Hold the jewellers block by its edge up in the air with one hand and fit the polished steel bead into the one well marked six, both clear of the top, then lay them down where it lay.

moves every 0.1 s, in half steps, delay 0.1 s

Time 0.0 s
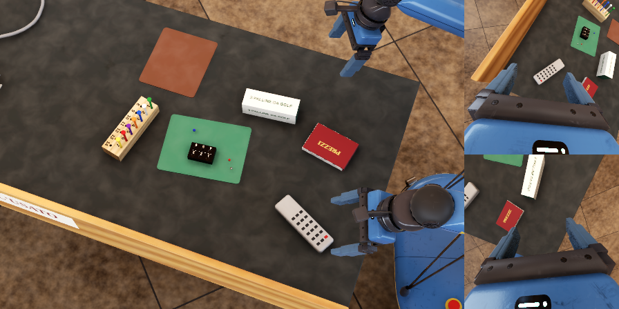C566 R540862474465593492481501598094e636833466 L532861373434574509504491600094e649831356

hold
B502505500
B508517500
B515530500
B520538500
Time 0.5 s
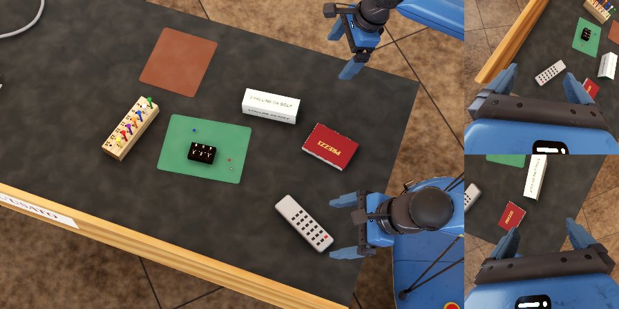C566 R538862469465593491481502598094e632833460 L530860368433574509504492600094e646831349

B520539500
B516532500
B509518500
hold
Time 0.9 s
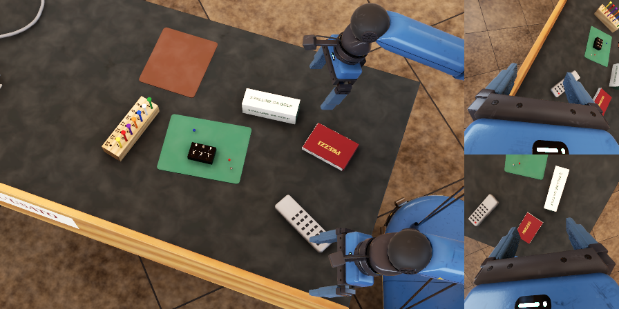C566 R527862452466594493481500598094e625833447 L520862350434575510504490599094e638831336

hold
hold
hold
hold
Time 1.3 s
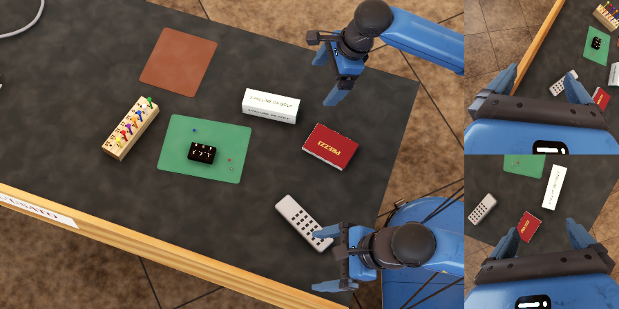C566 R531862457465593491481502598094e625833447 L522860355433574509504492600094e638831337

hold
hold
hold
hold
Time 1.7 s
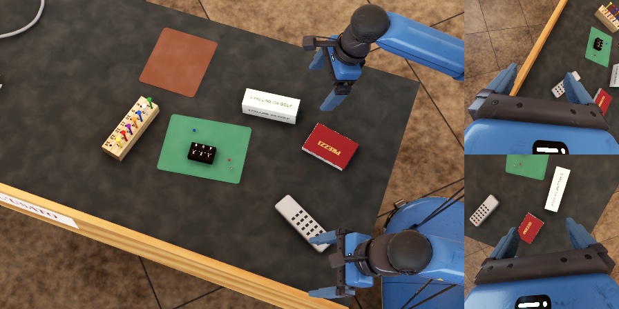C566 R529862454465594492481501598094e625833447 L521861352434574510504491599094e638831336

R501500506498498501460 L501494511498500501466 B500500500
R481500495497492499460 L488490520497504499500
R458500482496484497460 L473482533496508497500
R438500475494474497500 L461472554495512498500
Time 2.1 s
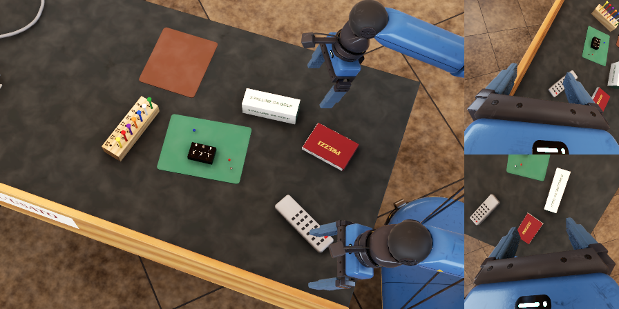C566 R525862453466593488475503597083e620832448 L519858358434575510507493600083e634832336

R428496473492468498460 L456462574495514498500
R427490476492464498460 L462456585493512499500
R430484477491464500470 L470452587493512499500
R431476474489462501500 L478450588495510498500
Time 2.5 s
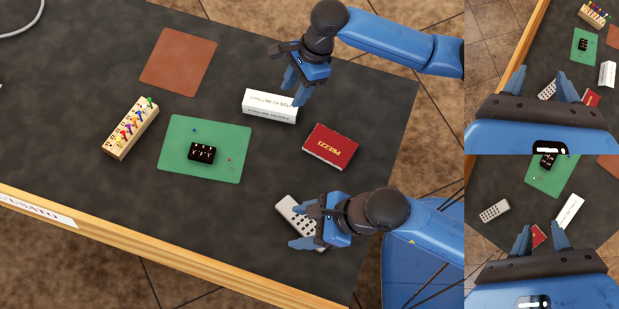C566 R509860447473593475451509587025e601829450 L510850374436576512516498599060e618833340

R432470471490462503500 L481450586495510498500
R432464469489462506500 L485450584497508499500
R436462467489460506500 L488448586498508501500
R439458468489460509500 L492448589498508501500
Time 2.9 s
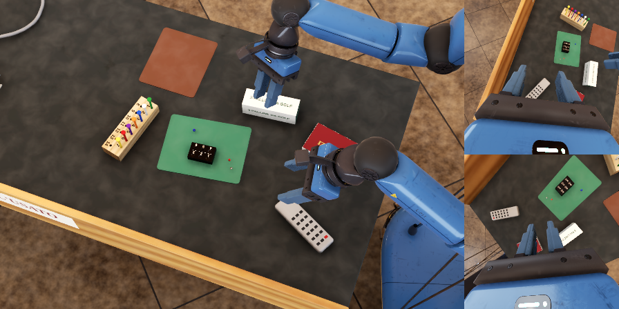C566 R494853441480590460427514567024e583821453 L507839394437576513523501597060e605830349

R443454467490458510500 L497448591497506499500
R447454465489456513500 L502450590499504498500
R451456461488454516500 L504454589502504499500
R462470459492454518500 L499466581
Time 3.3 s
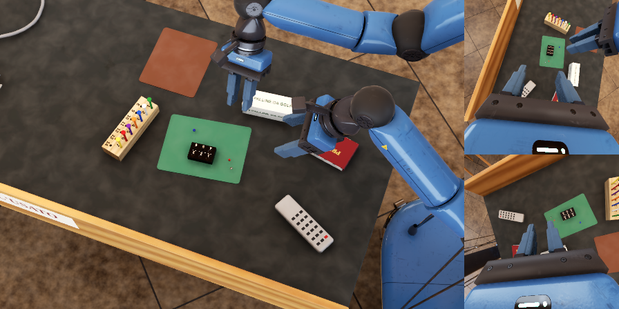C566 R482844433488584447408511538024e567810454 L507828414438577515526502597060e595826361

R472486461495460521500 L493480566503500501500
R484498470497472515500 L490496540
R493504483500484509500 L491504516502500499500
L496504505
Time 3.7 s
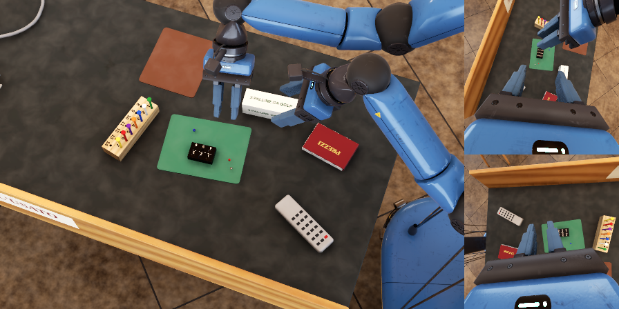C566 R478843427492582443401501515024e562805453 L505826423438577516526501597060e592822367

hold
hold
hold
L500500500
R500506500 L500506500
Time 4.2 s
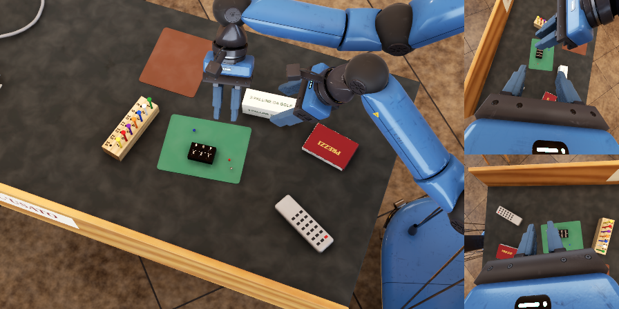C566 R478843427491582443401500515024e562805452 L505826424438577516526501597060e592822367

R502516499e503518501 L500516500e502516499
R502526499e502532499 L500526500e500530500
R500536500e500540500 L500534500e500540500
R498542501e500542500 L500542500e502542499
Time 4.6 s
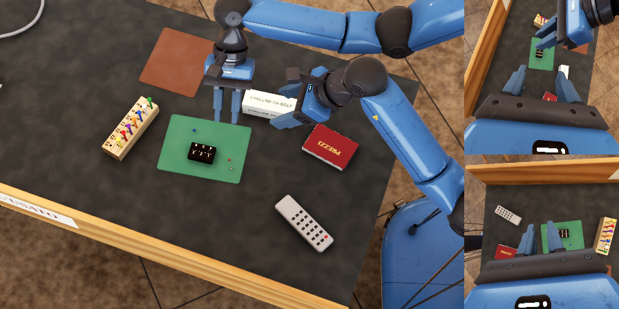C566 R478847427491582443401500515024e562810452 L505831424438577516526501597060e592828367

R500552500e503544501 L500552500e504546495
R500550500e503544501 L500550500e504544495
R502544499e503542501 L500544500e502542499
R502540499e500542500 L500538500e502540499
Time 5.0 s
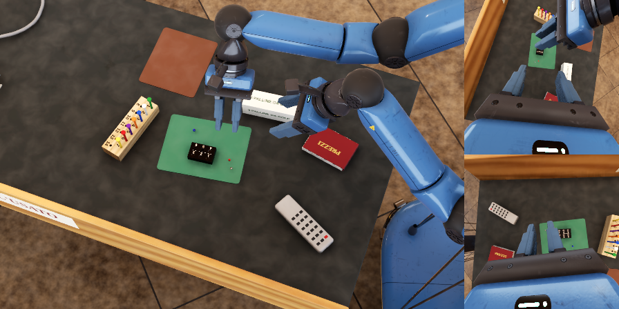C566 R478858427491582443401500515024e563820452 L505842424438577516526501597060e592837367

R502540499e500542500 L502540499e502542499
R500542500e500542500 L500540500e502542499
R500538500e500542500 L500538500e500542500
R500538500e500542500 L500538500e500542500
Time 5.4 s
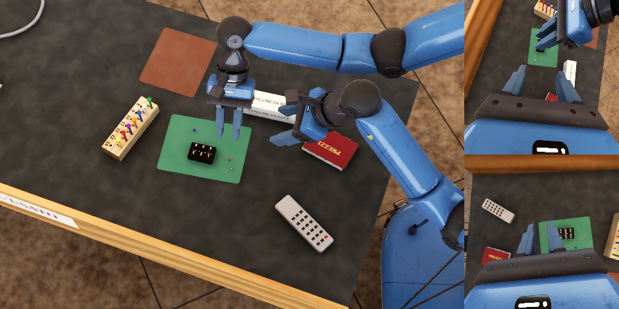C566 R478868426491582443401500515024e563829452 L505851424438577516526501597060e592847367

R500540500e501542502 L500540500e500542500
R500540500e501542502 L500540500e502542499
R500540500e501542502 L500540500e502542499
R500542500e501542502 L502542499e502542499
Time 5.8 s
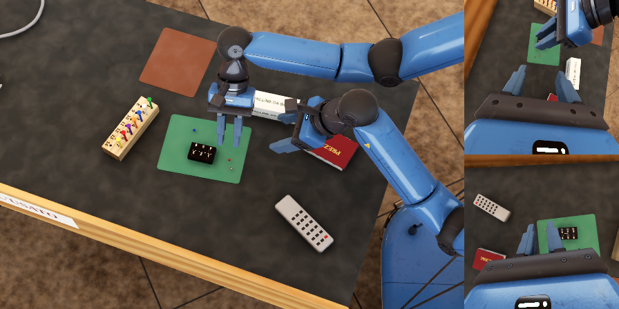C566 R478878427491582443401500515024e563838452 L505861423438577516526501597060e592856367

R500542500e501542502 L502542499e502542499
R500540500e501542502 L500540500e500542500
R502540499e501542502 L500540500e500542500
R502540499e503542501 L500540500e500542500
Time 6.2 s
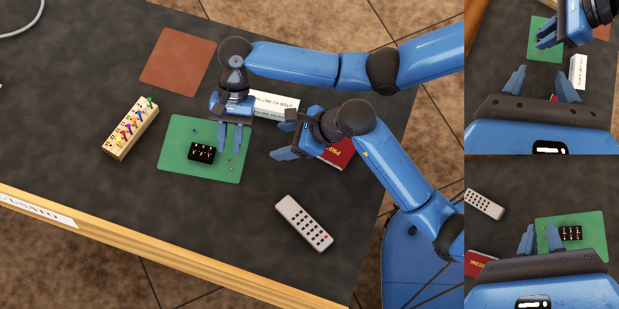C566 R478886427491582443401500515024e563848452 L505869423438577516526501597060e592865367

R500534500e500542500 L500536500e498540501
R500524500e498538501 L500526500e497536504
R500514500e500524500 L500514500e497522504
hold
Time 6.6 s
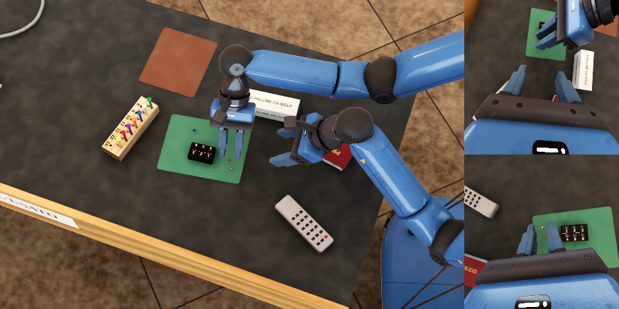C566 R478893427491582443401500516024e562855452 L505876423438577516526501597060e591872367

hold
hold
hold
hold
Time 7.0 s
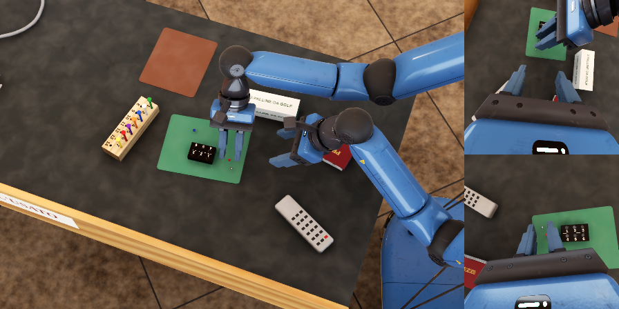C566 R478893426491582443401500515024e562855452 L505876423438577516526501597060e591872367

R501518490
R500534479
R499540478
R500536484
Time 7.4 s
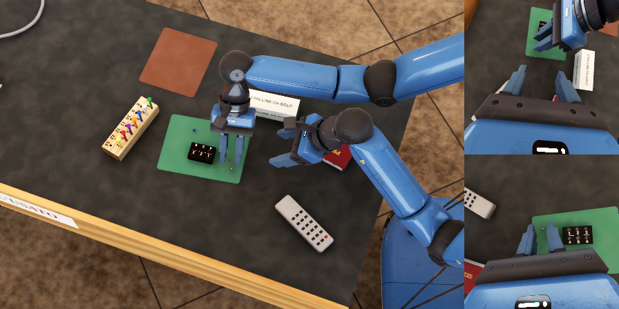C566 R478898424491582443401500515024e563855451 L505876424438577516526501597060e591872367

R500526491
R501516497
R500508500
hold
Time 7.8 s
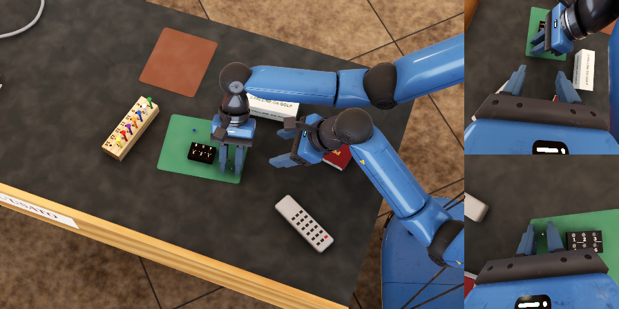C566 R478903422491582443401500515024e563856450 L505876423438577516526501597060e591872367

hold
R500498500500500500492
R500498500500500500476
hold
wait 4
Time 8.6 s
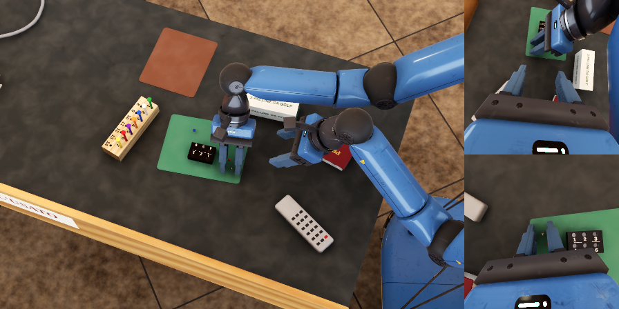C566 R478903422491582443401500515024e563856450 L505876423438577516526501597060e591872367

hold
hold
hold
hold
R500496500
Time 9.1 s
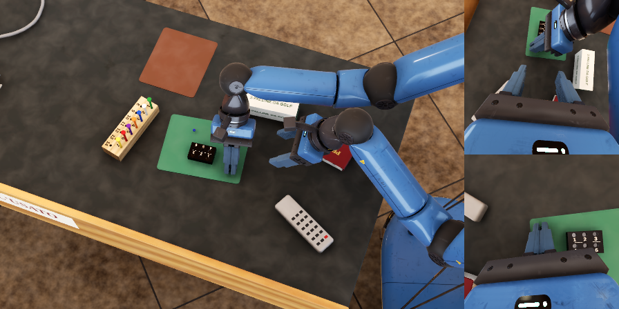C566 R478903422491582443401500515004e563856450 L505877423438577516526501597060e591872367

R500480500
R501460502 L498500501
R501438506 L482508505
R500420509 L459516509
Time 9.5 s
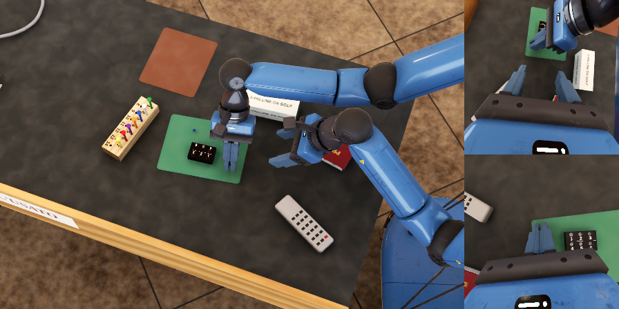C566 R478895423491582443401500516004e563855451 L503877424438577516526501597060e591872368

R498412517500498500500 L437524514503498501500
R494414526498494501500 L419532519
R487422543497490499500 L410536520
R480436559499488498500 L410536520
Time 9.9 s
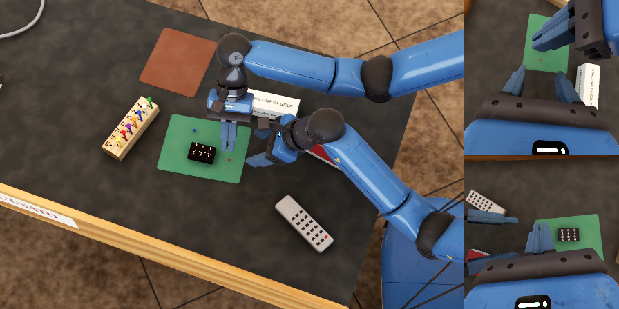C566 R476876429493582443401500512004e558849454 L487884428438577516525500597060e582866371

R476452573500486500500 L417534519
R475464578500482500500 L426528518
R475470575502482499500 L443520513
R476476568503486501500 L465512508
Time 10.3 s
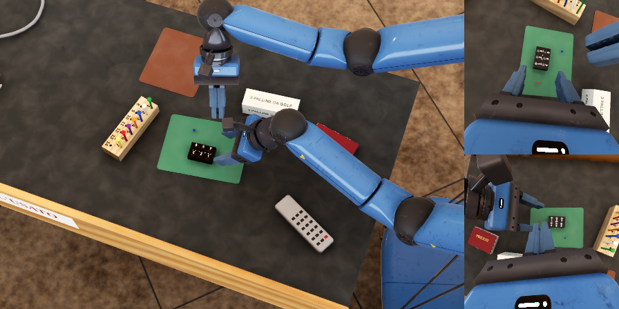C566 R471867445501581442400501499004e548833463 L471891431438577516525500597060e571857376

R482482551501490502500 L484504504
R491488530501494502500
R498494513
hold
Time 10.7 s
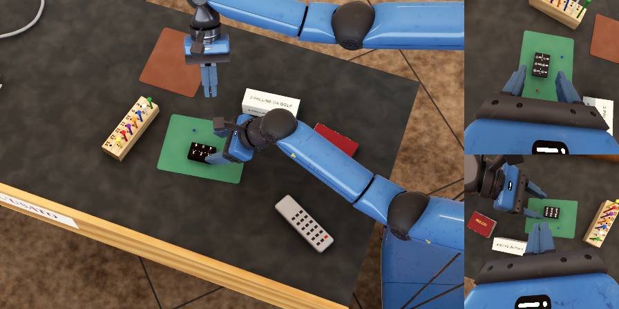C566 R469865453503582442400500494004e544822467 L468892432438576516525500597060e570856376

R500500500
hold
L500504500
L492518502
L483534502
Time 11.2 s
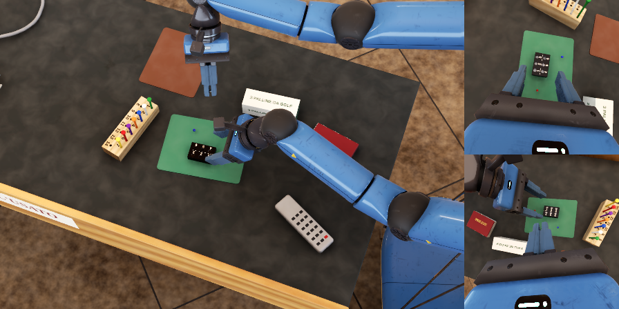C566 R468865453503582443400500494004e544822467 L468893432438576516525500597060e569855376

L481540503
L486540503
L492528502
L496518500
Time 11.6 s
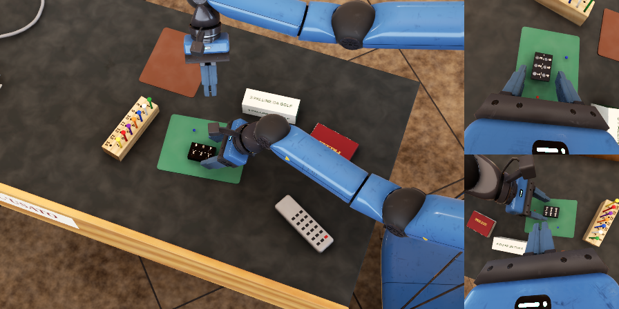C566 R468865453503582443400500494004e544822467 L465901433438577516525500597060e567852378

hold
hold
hold
hold
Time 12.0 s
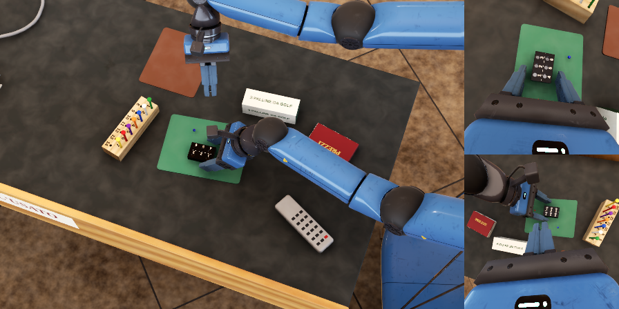C566 R468865453503582443400500494004e544822467 L464903433438576516525500597060e566852378

L503500501500500500460
L503500501500500500460
L500500500500500500460
hold
L500498500500500500460
